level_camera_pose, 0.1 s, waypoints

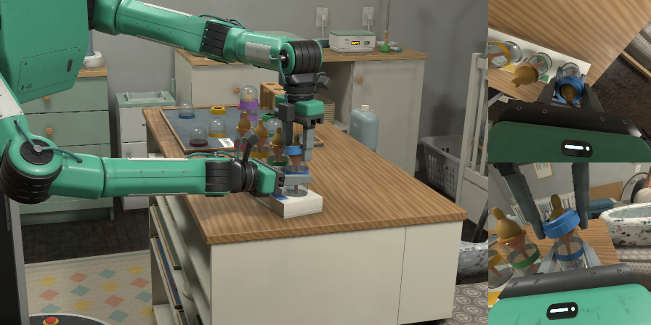R 126 468 1401, 88 14 46, 47 0 -88, 49. L 121 414 1402, 0 100 1, 60 1 -80, 54. Base. Camera 1385, 0 30 95, 100 -1 0
R532617600588514546547500412049 L530603601500600501560501420054 B500500500

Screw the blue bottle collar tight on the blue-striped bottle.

R531617601588514546547499412040 L530604600500600500474500404043 B500500499
